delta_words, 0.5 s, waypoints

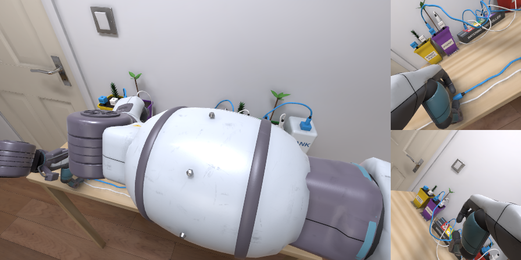R -142 338 389, 10 89 44, -10 -43 90, 13, tips 24 35 133, 26 82 135, 9 54 93. L -394 577 401, 0 100 0, -26 0 -97, 10, tips 25 -37 133, 26 -80 135, 8 -54 93. Base. Camera 578, 1 65 76, 100 -2 0

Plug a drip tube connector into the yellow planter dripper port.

R left 14 down 1 near 1 tipnear 1 tipleft 3 open 1t500500500m500500500 L down 1 close 7t500496500i501505500m500500501 B500500500
